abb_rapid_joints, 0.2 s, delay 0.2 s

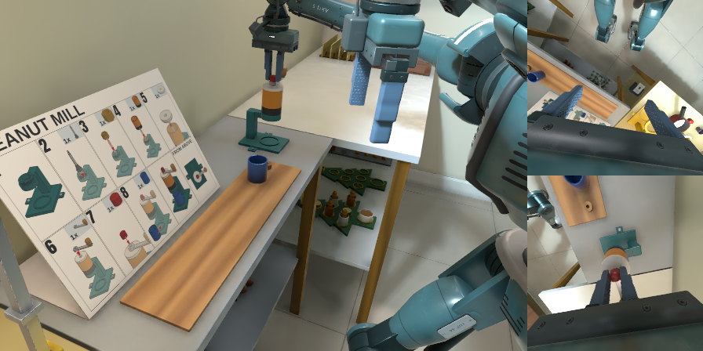R joints 82 78 -66 74 -97 106 -72, 416 -579 208, -1 -2 -100, 92 -40 0, 18. L joints 122 16 -84 103 -56 96 -89, 318 -3 340, 0 0 -100, -1 100 0, 110. Torso joints 347. Base. Camera 460 464 523, -3 -86 -52, -100 0 5
T_ROB_R: MoveAbsJ [82.3,78.2,-66.3,74.0,-97.2,105.7,-72.3], vmax, fine, tool0;
T_ROB_R: g_MoveTo 17.6;
T_ROB_L: MoveAbsJ [122.2,15.8,-84.3,103.3,-56.3,96.0,-88.6], vmax, fine, tool0;
T_ROB_L: g_MoveTo 110.0;
Set_torso [347.4];
Set_base [0.0,0.0,0.0];

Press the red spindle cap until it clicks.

T_ROB_R: MoveAbsJ [82.2,78.3,-66.3,73.3,-96.8,105.5,-73.0], vmax, fine, tool0;
T_ROB_R: g_MoveTo 0.0;
T_ROB_L: MoveAbsJ [122.2,15.8,-84.3,103.2,-56.3,96.0,-88.6], vmax, fine, tool0;
Set_base [0.1,0.1,0.0];
